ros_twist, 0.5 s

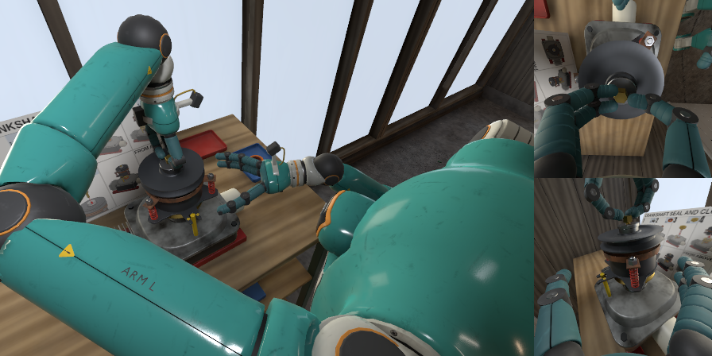R 423 38 228, 63 77 -10, 76 -64 -10, 126, tips 0 -82 142, 12 80 143, -12 80 143. L 500 105 283, 0 0 -100, -98 21 0, 11, tips 0 14 130, 12 -14 131, -12 -14 131. Base. Camera 72 326 708, 44 -55 -71, -74 -67 7

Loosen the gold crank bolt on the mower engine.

right_twist: {linear: {x: 0.000, y: 0.000, z: 0.000}, angular: {x: 0.00, y: 0.00, z: 0.00}}
right_gripper: {position: 0.126}
right_thumb: {thumb_x: 0.000, thumb_y: 0.000, thumb_z: 0.000}
right_index: {index_x: 0.000, index_y: 0.000, index_z: 0.000}
right_middle: {middle_x: 0.000, middle_y: 0.000, middle_z: 0.000}
left_twist: {linear: {x: 0.000, y: 0.000, z: 0.000}, angular: {x: 0.00, y: 0.00, z: 0.64}}
left_gripper: {position: 0.000}
left_thumb: {thumb_x: 0.000, thumb_y: -0.007, thumb_z: -0.009}
left_index: {index_x: 0.000, index_y: 0.016, index_z: -0.006}
left_middle: {middle_x: 0.000, middle_y: 0.019, middle_z: -0.006}
cmd_vel: {linear: {x: 0.000, y: 0.000}, angular: {z: 0.000}}
